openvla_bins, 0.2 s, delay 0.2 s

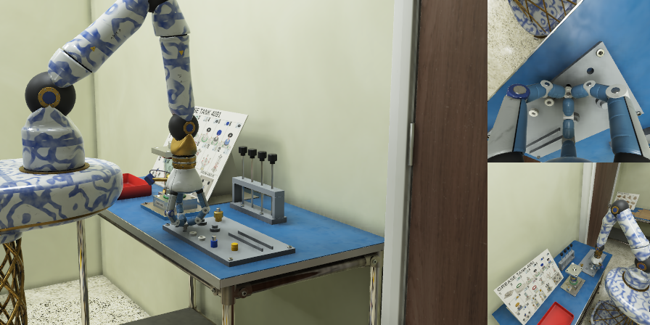R -148 157 1618, 0 98 19, 61 -15 78, 12, tips 0 -15 133, 12 6 133, -12 6 133. Base. Camera 472, 0 -98 -19

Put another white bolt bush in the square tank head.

119 94 133 128 127 127 0 128 129 127 127 127 128 130 127 128 128 128 128
